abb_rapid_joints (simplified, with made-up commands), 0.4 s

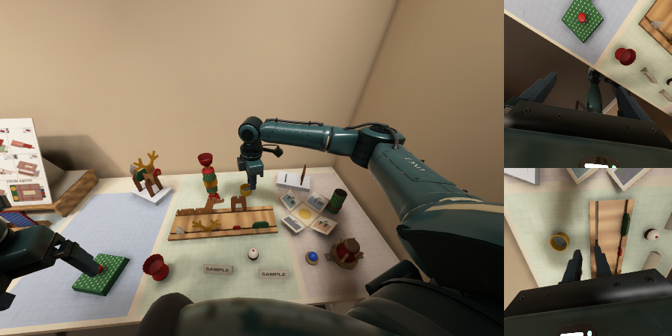R joints 81 41 -86 90 83 -88 -33, 507 -207 136, -1 0 -100, -99 14 1, 24. L joints 86 67 -78 130 -86 97 -116, 340 248 218, 0 0 -100, 0 -100 0, 110. Torso joints 420. Base. Head -24 39. Camera 108 -34 559, 71 -31 -63, -40 -92 0
T_ROB_R: MoveAbsJ [80.6,41.1,-85.5,89.6,83.1,-88.4,-33.4], v10, fine, tool0;
T_ROB_R: g_MoveTo 23.6;
T_ROB_L: MoveAbsJ [85.6,66.7,-78.2,130.3,-86.3,97.0,-116.3], v10, fine, tool0;
T_ROB_L: g_MoveTo 110.0;
Set_torso [420.2];
Set_base [0.0,0.0,0.0];
Set_head [-23.5,39.0];

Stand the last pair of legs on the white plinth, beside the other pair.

T_ROB_R: MoveAbsJ [79.5,34.0,-86.5,89.4,81.5,-87.7,-15.7], v150, fine, tool0;
T_ROB_L: MoveAbsJ [85.5,66.7,-78.3,130.4,-86.4,96.9,-116.2], v10, fine, tool0;
Set_torso [421.2];
Set_base [-0.1,0.0,0.0];
